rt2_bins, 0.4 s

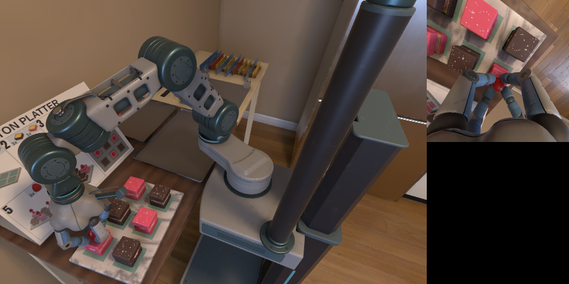R 375 335 88, 0 0 -100, 19 98 0, 22, tips 0 -20 157, 21 0 157, 0 22 157, -22 0 157. Base. Camera 19 500 645, 24 -72 -66, -93 -36 5

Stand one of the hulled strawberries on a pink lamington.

0 128 128 128 128 128 128 184 128 118 128 137 128 129 128 137 129 119 128 129 128 128 128
